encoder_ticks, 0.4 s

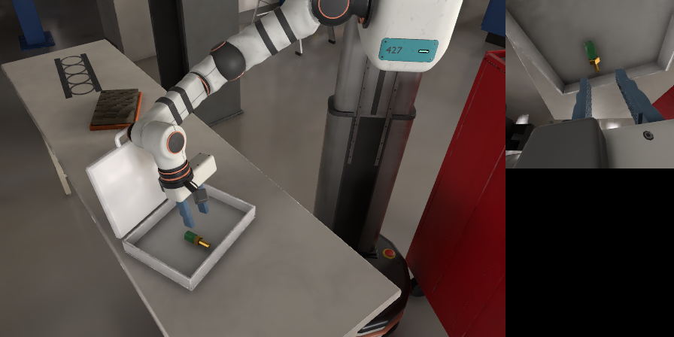R joints 5 58 58 -109 79 -93, 371 -444 836, 9 17 -98, -90 44 0, 40. Torso joints 814. Camera 974 -243 1505, -76 -8 -64, -11 99 0
2109,2709,2713,805,2944,989,40,814

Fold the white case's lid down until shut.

2097,2735,2731,830,2952,1000,40,813
